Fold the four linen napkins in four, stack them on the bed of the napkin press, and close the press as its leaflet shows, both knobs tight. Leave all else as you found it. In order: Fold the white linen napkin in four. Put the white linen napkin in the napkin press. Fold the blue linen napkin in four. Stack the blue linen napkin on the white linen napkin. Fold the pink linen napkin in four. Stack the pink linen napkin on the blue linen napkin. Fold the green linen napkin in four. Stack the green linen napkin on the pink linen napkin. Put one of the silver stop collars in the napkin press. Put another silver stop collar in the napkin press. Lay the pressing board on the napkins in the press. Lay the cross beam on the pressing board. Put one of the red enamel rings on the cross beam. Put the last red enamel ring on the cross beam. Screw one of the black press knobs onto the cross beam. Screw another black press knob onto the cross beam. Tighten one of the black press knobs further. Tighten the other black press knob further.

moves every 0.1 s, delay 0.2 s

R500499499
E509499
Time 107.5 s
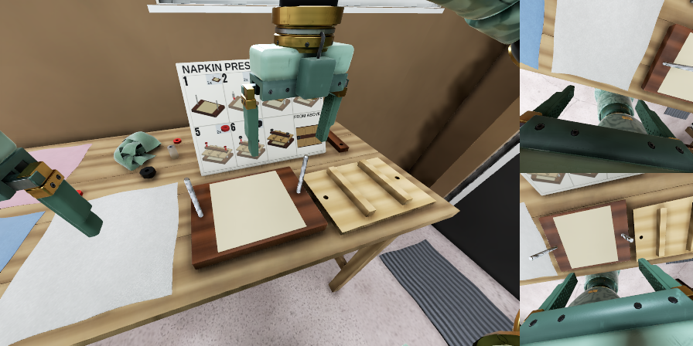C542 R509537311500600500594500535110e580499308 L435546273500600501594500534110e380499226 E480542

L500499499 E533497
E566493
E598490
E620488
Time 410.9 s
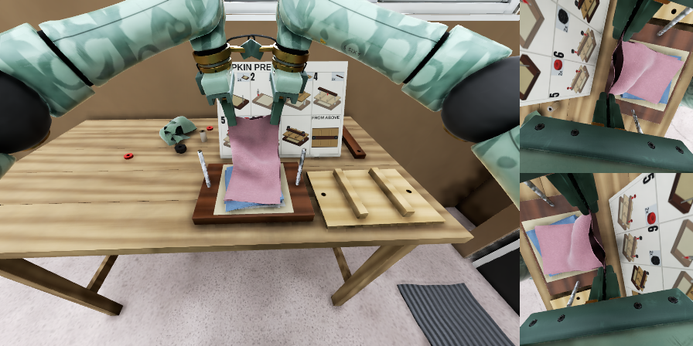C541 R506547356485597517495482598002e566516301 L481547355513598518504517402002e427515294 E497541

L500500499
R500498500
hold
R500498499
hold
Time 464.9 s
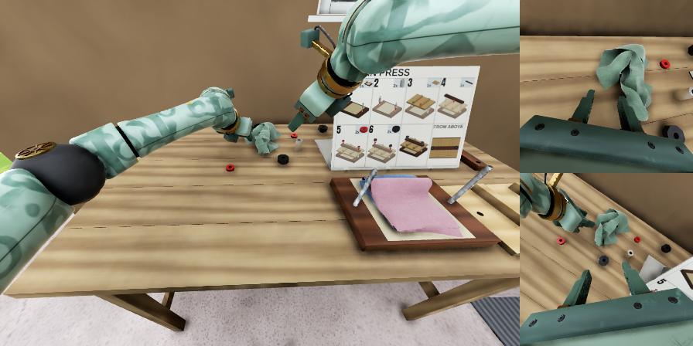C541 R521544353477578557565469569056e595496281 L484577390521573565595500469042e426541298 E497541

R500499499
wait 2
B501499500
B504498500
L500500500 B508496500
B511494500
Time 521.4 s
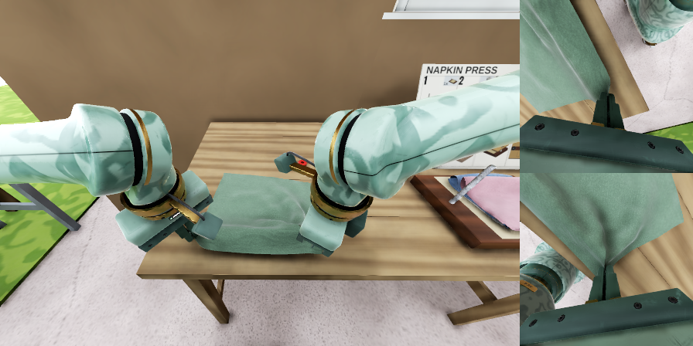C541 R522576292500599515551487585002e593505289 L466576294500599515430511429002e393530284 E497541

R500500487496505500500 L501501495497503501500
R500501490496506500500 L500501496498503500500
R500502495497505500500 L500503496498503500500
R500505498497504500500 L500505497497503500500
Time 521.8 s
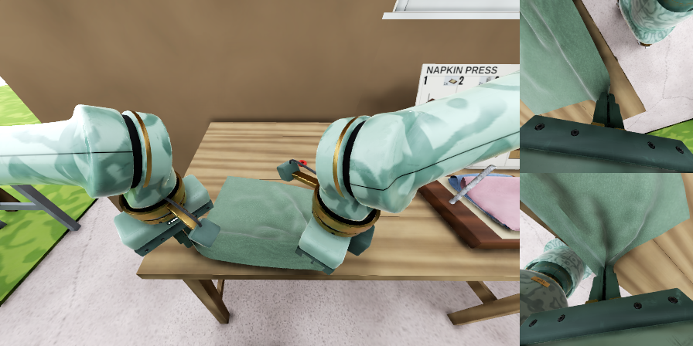C541 R522576286501600508559493581002e591503288 L466576291501599511426508433002e393531284 E497541

R500510499497504501500 L501509498497503501500
R500514499498504501500 L500513499498502501500
R500515500498503501500 L500514499498502500500
R500514500497501500500 L500513499498501500500e500516501
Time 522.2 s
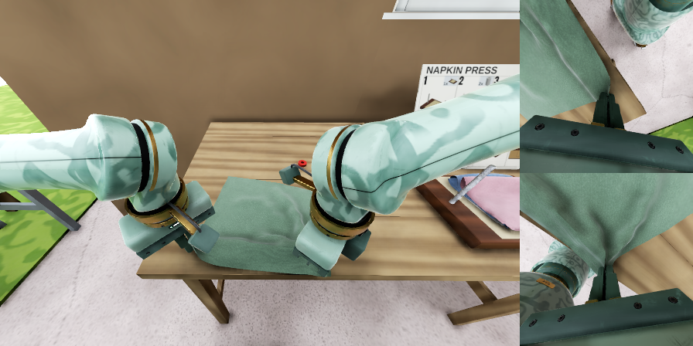C541 R522580285500600504564497577002e591506290 L466580291500600507424505436002e394534284 E497541

R500511500497500500500 L500511500
R500508500 L500508500499500500500
hold
hold
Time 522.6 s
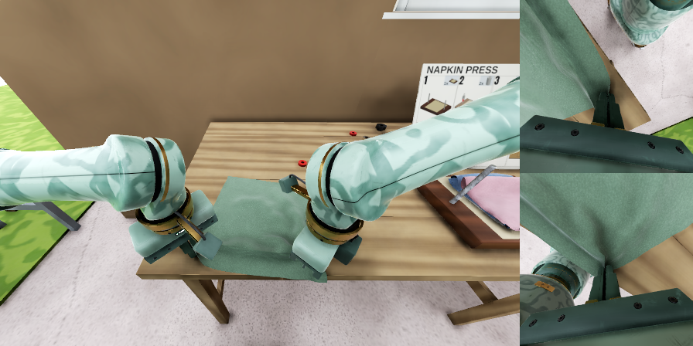C541 R522586285500600500564500576002e591510292 L466586291500600505423503436002e394539284 E497541

hold
hold
R500500499499500500510 L500500499500500500510
R501500499499500500512 L499500499500500500511
R502499500 L498499498
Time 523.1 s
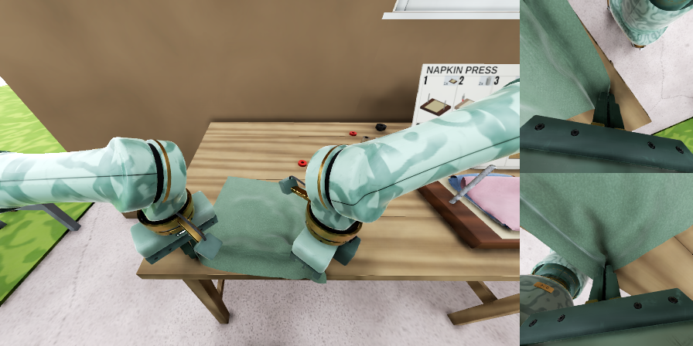C541 R522586285500600500564500576002e591510292 L466586291501600505423503436012e394540284 E497541

R502498500500500500509 L497498497500500500508
R502497500 L497498496
R503495500501500500509 L496496496500500500510
R504488501 L496488496
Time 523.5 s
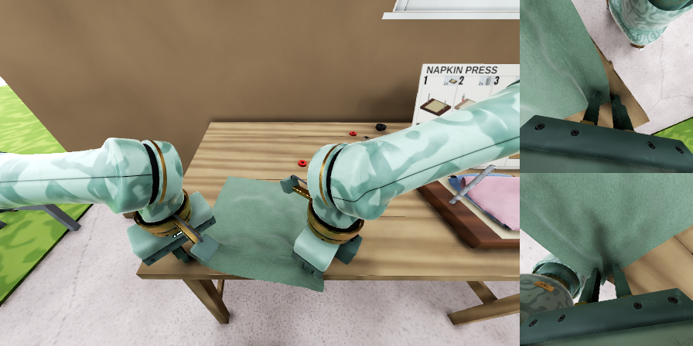C541 R523585286500600500564500576023e592510292 L465585290501600505423503436021e392539284 E497541

R504480502500499500504 L495479495500501500504
R505475503501493500500 L495474498501503500500
R507473506503488500505 L495473501501504501504
R509474508504487500500 L496474503501504501500
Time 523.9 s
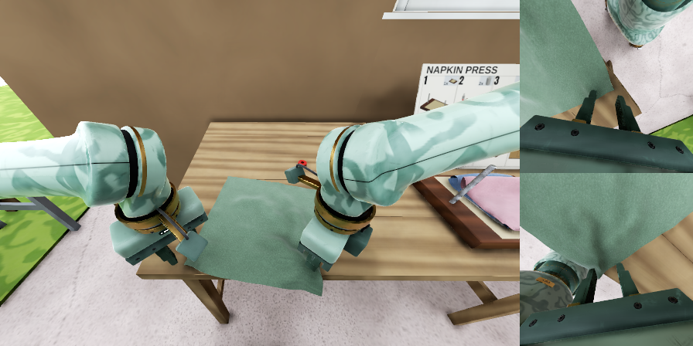C541 R525577287500600501561499579036e596506288 L463577288501600505422504438035e390533282 E497541

R511477510503487500500 L497476505501505500500
R510481511503486500500 L498481505501505500500
R509486512504485500500 L499486504502504500503
R509488513504485500500 L499488503502504499500
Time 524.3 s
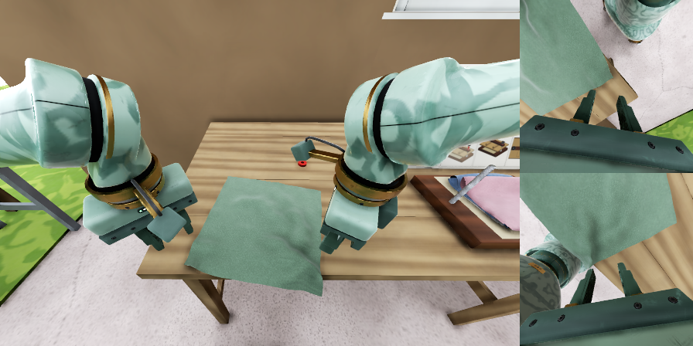C541 R528568291499600505546496589041e600504284 L461568290501600507418505443039e390527280 E497541

R509489514503484500503 L499488503501505499500
R509490515503485499500 L500490504501505499500
R509491517504485500500 L500491504502505499500
R508492517504485500500 L500491503502505499500
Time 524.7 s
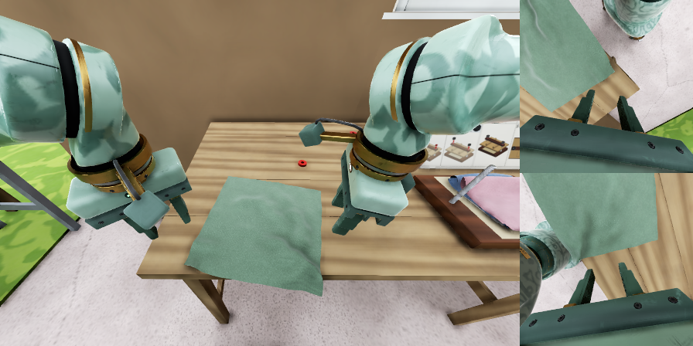C541 R533562298497599511520490597044e607508281 L461562292503600509414507450042e389524279 E497541

R509492518504485500500 L500492503502504498503
R509492520504484500500 L500493503501504498500
R508494522504484500500 L500494503501505499500
R508495523503485500500 L500494504502505499500
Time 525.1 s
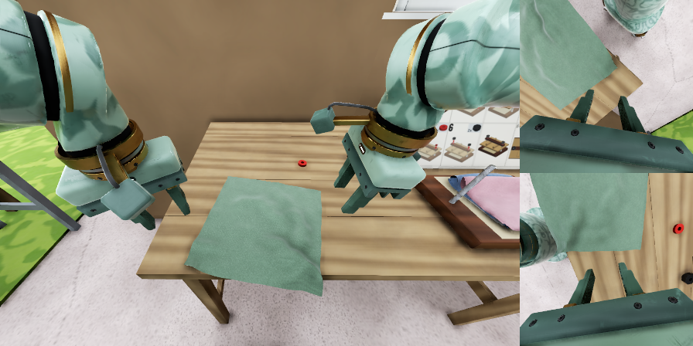C541 R537559306493599515496485599044e611512279 L461559294506599511411510456045e388524279 E497541

R509495524503485500500 L500495504502505499500
R508496525504485500500 L499496503502504499500
R508497524504485500500 L500497502502504499500
R506498521503488501500 L500498502501504499500
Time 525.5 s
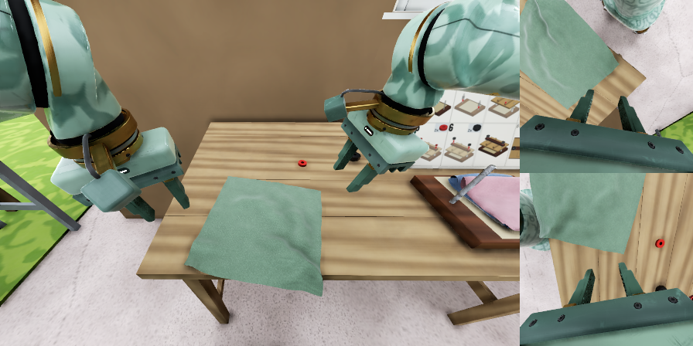C541 R540557317489598517473480594044e612517280 L461556295508599513408513464045e388525278 E497541

R504499515503492501500 L500499502
R502500507502495500500 L500500500500501500500
R501499502 L500500499
hold
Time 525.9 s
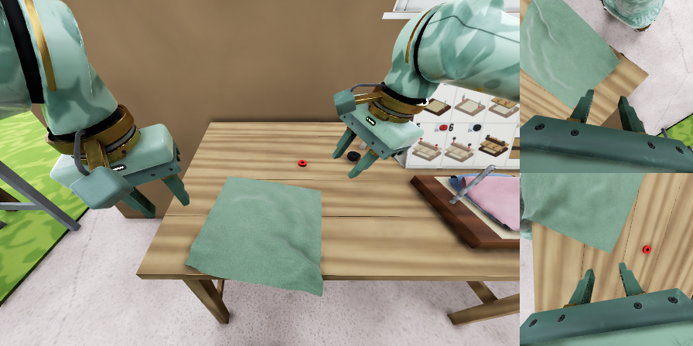C541 R543557324486597519460477589044e613521281 L461556296510599514406514467045e387526278 E497541

hold
R491500502500497499500 L507500497500502500500e507502506
R482500505499493498500 L516500495500504501500
R474501508499489497500 L524501493499506502500
R469502510499486497500 L529501491498508502500
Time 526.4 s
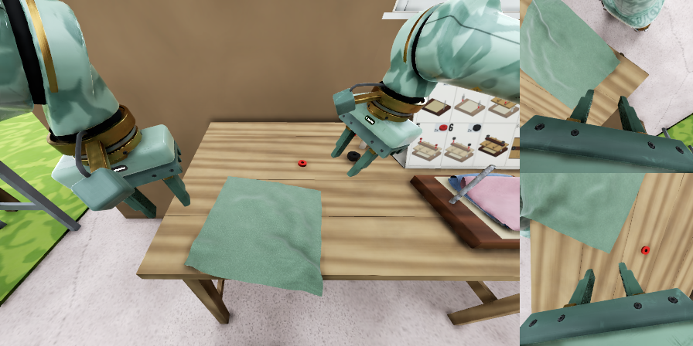C541 R541556325486597519458477588044e611521282 L462556296510599514406514469045e388526279 E497541

R467503510498485497500 L530503491498509502500
R468504510498484497500 L529504491498509501500
R471505510499484497500 L527505491498509501500
R473506508499485497500 L525506492499508502500
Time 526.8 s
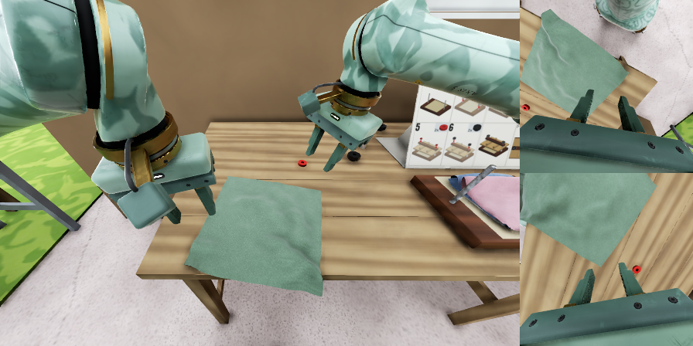C541 R526558330488599512438483577044e595520293 L476557292507599510402509481045e403523288 E497541

R475508507499485496500 L523508493499508502500
R477508507499484496500 L521509494498509502500e524509510
R480509506498484497500 L518510494498509502500e522512509
R482510505498485497500 L516510494498509501500
